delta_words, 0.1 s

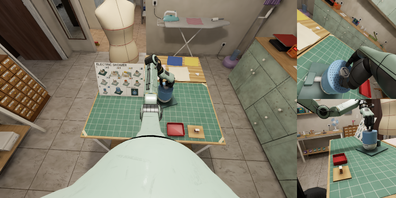R 142 690 625, 0 100 0, 99 0 -11, 30, tips 20 22 149, 19 90 150, 8 52 89, -14 49 80. Camera 1750, 0 81 58, 100 0 0

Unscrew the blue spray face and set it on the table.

R left 1 down 3 away 1 tipaway 0 close 3t500503500i500497500m500500499r500500500
